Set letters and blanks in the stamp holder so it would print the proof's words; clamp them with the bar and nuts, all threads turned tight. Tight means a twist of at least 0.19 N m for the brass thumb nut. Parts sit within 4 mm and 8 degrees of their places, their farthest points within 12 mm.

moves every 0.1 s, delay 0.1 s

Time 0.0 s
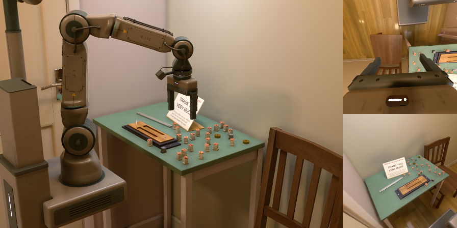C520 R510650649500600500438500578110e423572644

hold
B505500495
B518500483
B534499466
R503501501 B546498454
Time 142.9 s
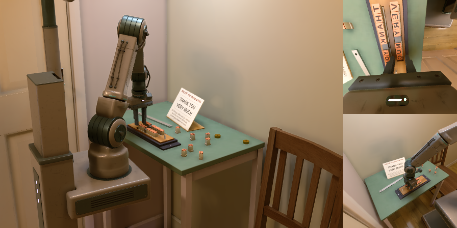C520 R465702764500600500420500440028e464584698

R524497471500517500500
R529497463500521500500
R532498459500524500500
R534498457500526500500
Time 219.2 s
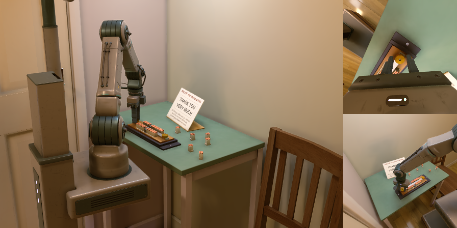C520 R459706780500600500513500599037e445590713

R500500500499447500500
R500500500499447500500
R500500500500446500500
R501500499500446500500
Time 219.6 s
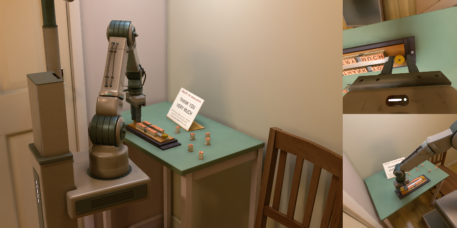C520 R459706780500600500438500579037e452590712

R500500499500446500500
R500500500499446500500
R500500500499446500500
R500500500500447500500
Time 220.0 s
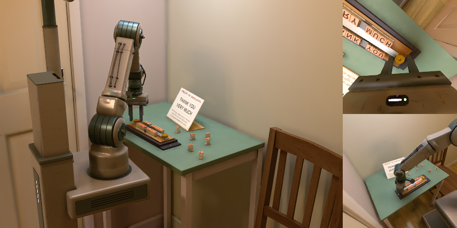C520 R459706780500600500400500510037e459591711

R500500499500447500500
R500500499500446500500
R501500500499446500500
R501500500499446500500
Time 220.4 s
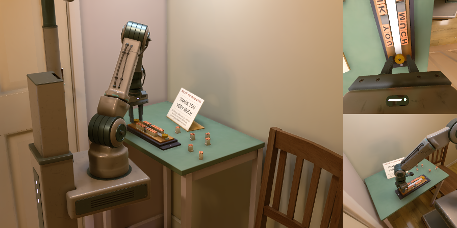C520 R459706780500600500424500435037e466592710

R500501500500446500500
R500501500500446500500
R500500499499447500500
R500500500499447500500
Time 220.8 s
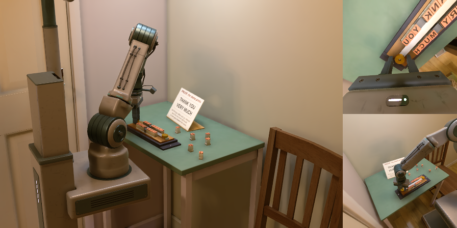C520 R459706780501600500494500400037e473595710

R500500500500446501500
R500500500500446501500
R500500500500448500500
R500500500499454500500
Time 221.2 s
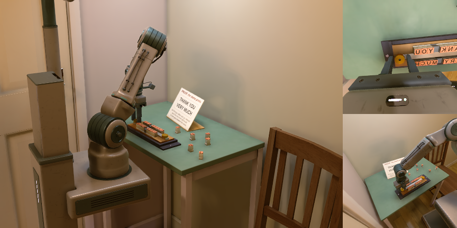C520 R459706780500600500567500426037e482598710

R500501499499462500500
R500500500500478500500
hold
hold
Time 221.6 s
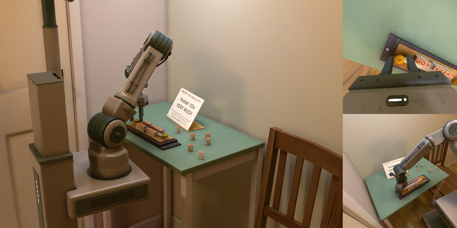C520 R459706780500600500593500463037e487602710

R500500500500500500500
hold
R500500499500500500486
hold
hold
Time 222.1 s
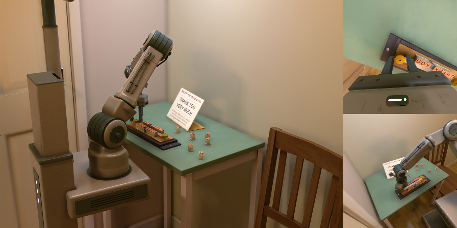C520 R459706780500600500593500463027e487602710

hold
R500500500500503500500
R500500500500515500500
R500499500500530500500
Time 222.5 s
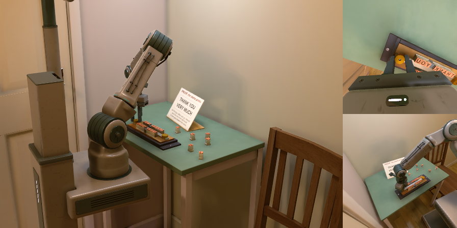C520 R459706780500600500591500459027e487602710

R500499500501543500500
R501499500501550500500
R500499500501553500500
R500499500501554500500
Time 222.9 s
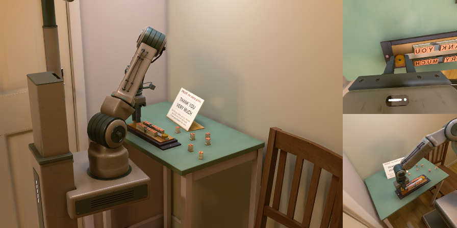C520 R459706780500600500548500412027e481598710

R500499500501554499500
R500499500501554499500
R500499500501554500500
R500499500501553500500
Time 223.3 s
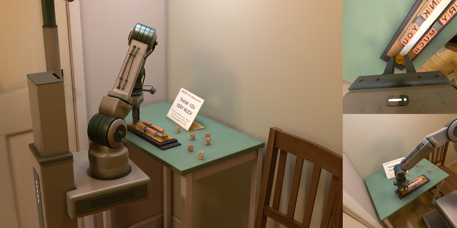C520 R459706780500600500470500405027e473594710

R500499500501553500500
R500499500500554500500
R500499500500554500500
R500499500500554499500
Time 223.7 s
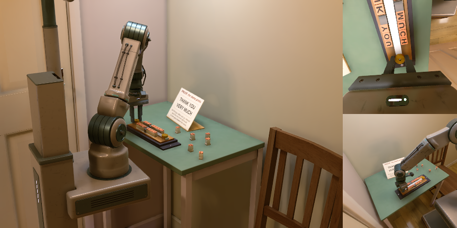C520 R459706780499600500411499455027e465592711

R500498500500554499500
R500498500500554499500
R500499500500554499500
R500499500500553499500
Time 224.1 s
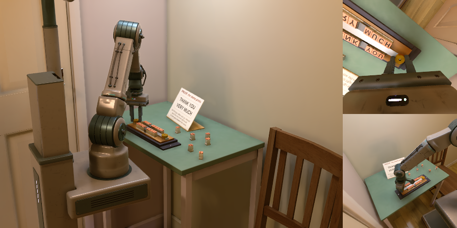C520 R459706780499600500406499534027e458591711

R500499500500553500500
R500498500500554500500
R500498500500554499500
R500498500500554499500
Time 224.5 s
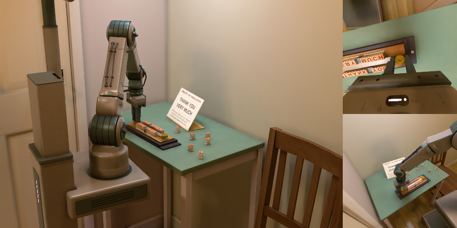C520 R459706780499600500459499591027e452590712

R500498500499554500500
R500498500499554500500
R500499500500553500500
R499499500500553500500
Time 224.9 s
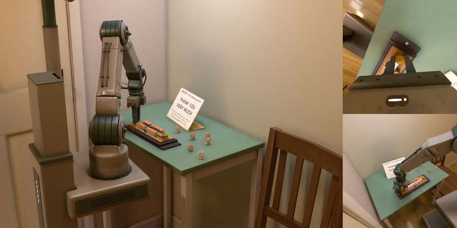C520 R459706780499600500537500593027e445590713

R499499500500554500500
R499499500500553500500
R500499501500547500500
R500499501500538500500
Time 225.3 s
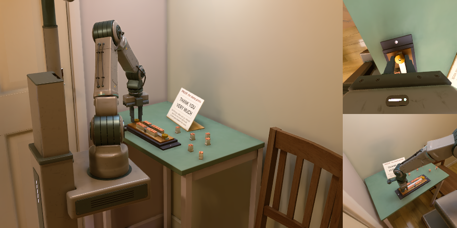C520 R459706780500600500592500540027e438591714

R500499501500522500500
hold
hold
R500500500500500500500
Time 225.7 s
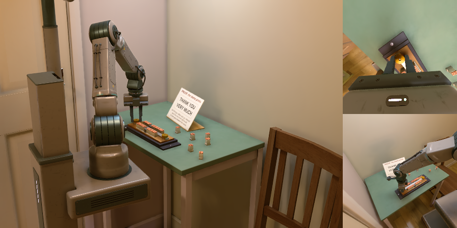C520 R459706780500600500599500514027e435592715

hold
hold
hold
R500500500500499500510
hold
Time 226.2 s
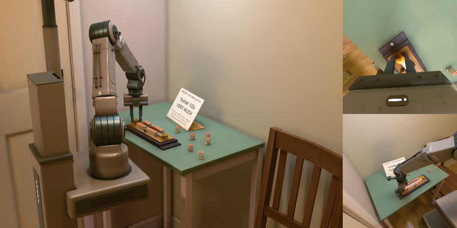C520 R459706780500600500599500513027e435592715

R500500499500499500500
R500499500500487500500
R500499500500472500500
R500499500500460500500
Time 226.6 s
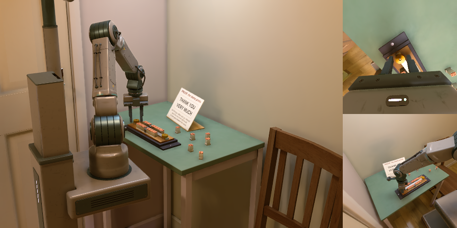C520 R459706780500600500598500521037e436592714

R500499500500452500500
R500500500500447500500
R500500500500446500500
R500500499500446500500
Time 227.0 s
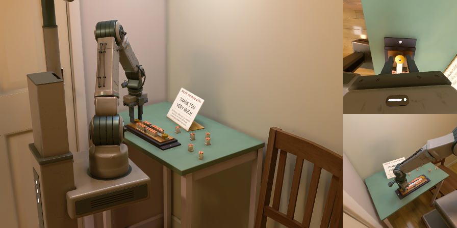C520 R459706780500600500563500578037e442591713

R501500499500446500500
R501500500500446500500
R500500500500446500500
R500500500500447500500
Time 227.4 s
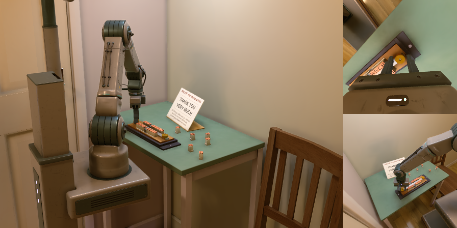C520 R459706780500600500487500599037e448590712

R500500500499447500500
R500500500499446500500
R500500500500446500500
R500500499500446500500
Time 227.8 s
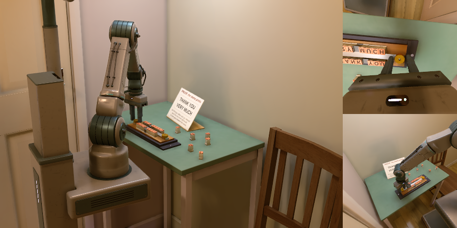C520 R459706780500600500414500551037e457591712

R500500499500446500500
R500500499499447500500
R500500499499447500500
R500500500500446500500
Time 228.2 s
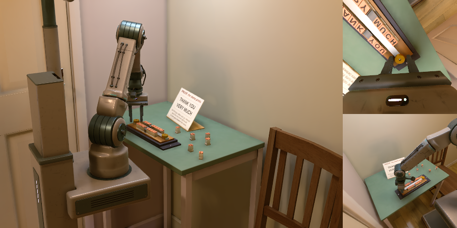C520 R459706780500600500401500484037e462591711

R501500500500446500500
R501500500500446500500
R500501500499446500500
R500501500499447500500
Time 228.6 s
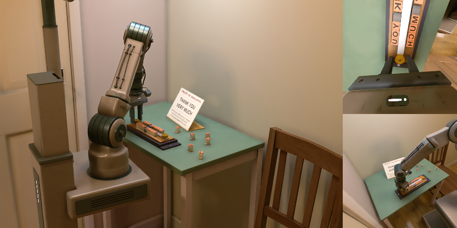C520 R459706780500600500443500418037e469593710

R500500500500447500500
R500500500500446500500
R500500499499446500500
R500500500499446501500
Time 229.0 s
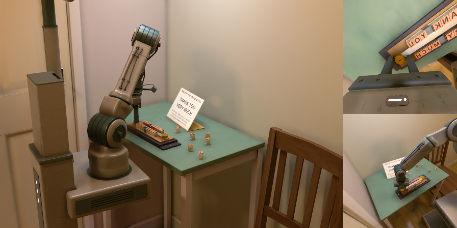C520 R459706780501600500520500402037e477596710

R500500500500447501500
R500500500500452500500
R500501500500460500500
R500500500500475500500
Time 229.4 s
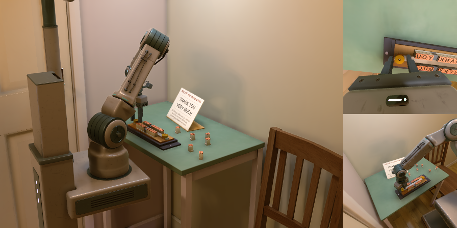C520 R459706780500600500582500443037e485600710

hold
hold
R499500500500500500500
R500500500500500500486
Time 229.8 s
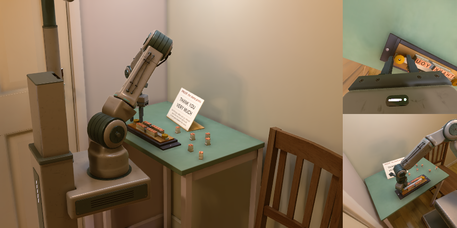C520 R459706780500600501593500463037e487602710

hold
hold
hold
R500500500500501500500
R500499500500512500500
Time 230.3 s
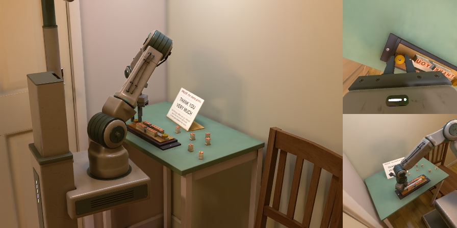C520 R459706780500600501593500463027e487602710

R500499500500527500500
R500499500500540500500
R500499500500549500500
R500499500501552500500
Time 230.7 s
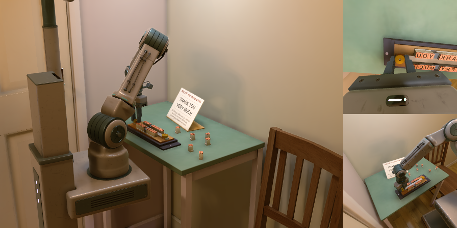C520 R459706780500600500568500426027e483599710

R500499500501553500500
R500499500501553499500
R500499500501554499500
R501499500501554500500
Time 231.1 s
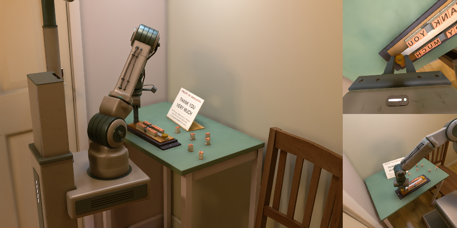C520 R459706780500600500495500400027e475596710

R501499500501553500500
R500499500501553500500
R500499500501553499500
R500498500500553499500
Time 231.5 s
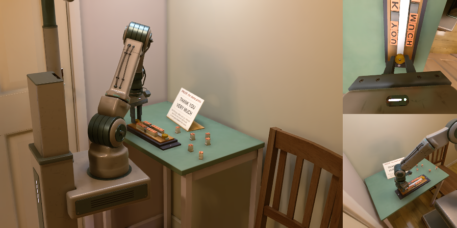C520 R459706780500600500425500434027e468593711

R500499500500554500500
R500499500500554500500
R500498500500553499500
R500498500500553499500
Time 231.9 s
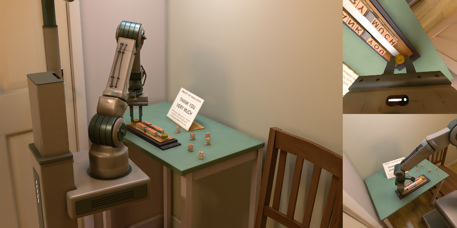C520 R459707780499600499400499508027e461591712

R500499500500553499500
R500499500500553500500
R500499500500554500500
R500498500500554499500
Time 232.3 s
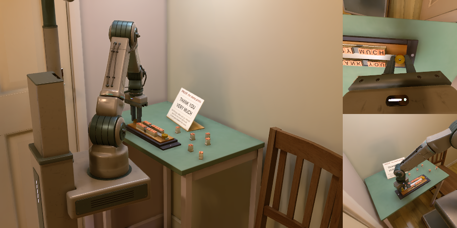C520 R459707780499600500435499576027e454591712

R500498500500553499500
R500498500500553499500
R500498501500553500500
R499498501500547500500
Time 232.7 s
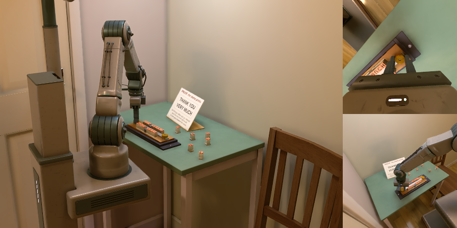C520 R459707780499600501510500600027e447590713

R499498501500540500500
R499498501500531500500
R499498501500524500500
R499498501500523500500
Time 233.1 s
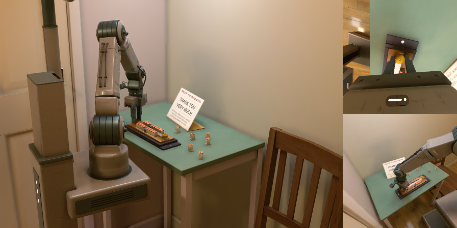C520 R459707780500600500560500580027e442591713

R499498501500525500500
R499498501500527500500
R499498501500528500500
R499498501500522500500
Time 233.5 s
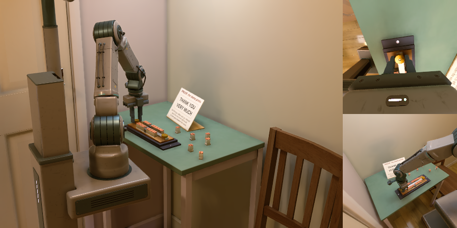C520 R459707780500600500585500552027e439591714

R500500500500490500500
hold
hold
R501499499
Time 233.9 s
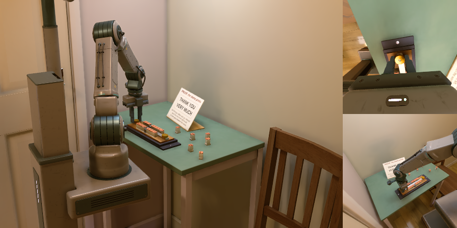C520 R458707780500600500584500554027e439591714

hold
R501499499500500500500
R501499499500503500500
R501499499500504500500
R500499500
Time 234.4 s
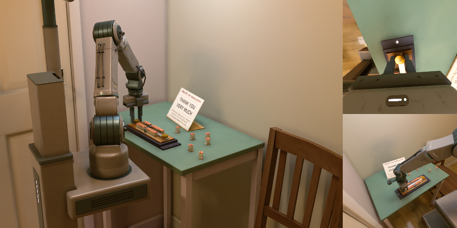C520 R459707780500600500585500553027e439591714

hold
hold
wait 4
R500499500500501500524
hold
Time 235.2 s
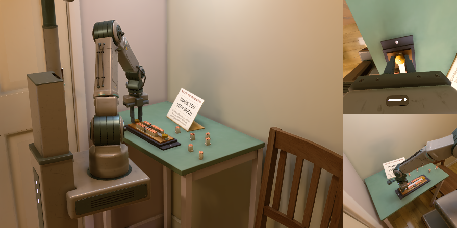C520 R459707780500600500585500552027e439591714

hold
R500499499500501500500
R500496499
R500489499
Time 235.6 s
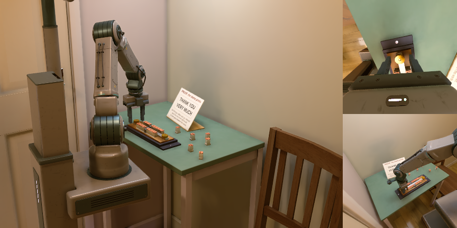C520 R459706780500600500586500551051e438591714

R500479500
R500468500
R500460499
R500456499
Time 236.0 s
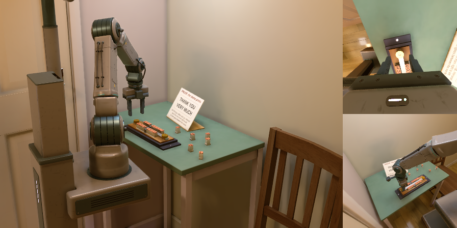C520 R459696780500600500586500551051e438588710

R500459500
R500469500
R500481500
R500492500
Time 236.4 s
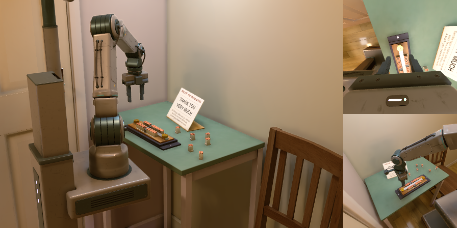C520 R459680780500600500586500551051e439583702

hold
hold
hold
hold
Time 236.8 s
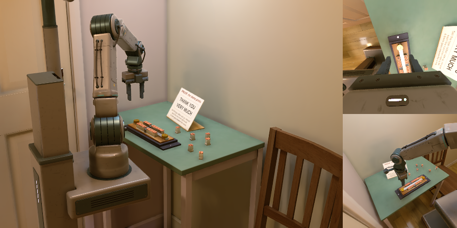C520 R459679780500600500586500551051e439583701

hold
hold
hold
hold
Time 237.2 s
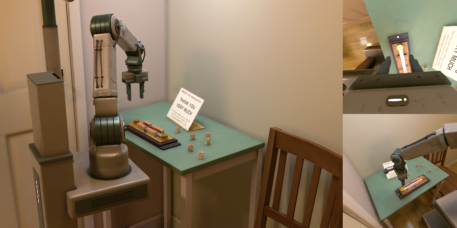C520 R459679780500600500586500551051e439583701

done
